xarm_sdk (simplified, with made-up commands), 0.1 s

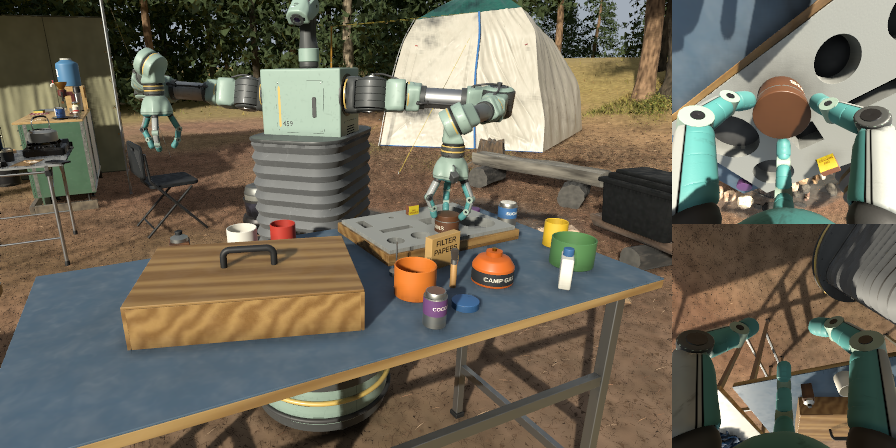R 303 -383 239, 0 0 -100, 0 100 0, 60, tips 0 -38 146, 33 19 147, -33 19 147. L 238 491 89, 0 -3 -100, 69 -72 2, 64, tips 0 38 146, 36 -20 146, -35 -21 146. Base. Camera 1466 670 462, -88 -36 -32, -37 93 -2
right.set_servo_cartesian([302.8, -383.4, 238.8, 179.9, -0.2, 179.9])
right.set_gripper_position(359)
right.move_thumb(0.0, -38.0, 146.2)
right.move_index(32.7, 18.8, 146.8)
right.move_middle(-33.2, 19.1, 146.9)
left.set_servo_cartesian([238.3, 491.1, 89.3, 178.7, 1.5, 43.8])
left.set_gripper_position(384)
left.move_thumb(0.0, 38.4, 146.5)
left.move_index(36.4, -20.2, 146.5)
left.move_middle(-34.5, -20.7, 146.3)
base.move(0.0, 0.0, 0.0)

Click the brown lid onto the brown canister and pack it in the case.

right.set_servo_cartesian([302.8, -383.2, 238.9, 179.9, -0.1, 179.9])
right.set_gripper_position(358)
right.move_thumb(0.0, -38.2, 146.3)
right.move_index(33.1, 18.9, 146.1)
right.move_middle(-33.1, 18.6, 146.1)
left.set_servo_cartesian([238.0, 490.7, 108.1, 178.7, 1.5, 43.8])
left.set_gripper_position(451)
left.move_thumb(0.0, 44.8, 146.5)
left.move_index(40.7, -22.9, 146.5)
left.move_middle(-38.9, -23.4, 146.3)
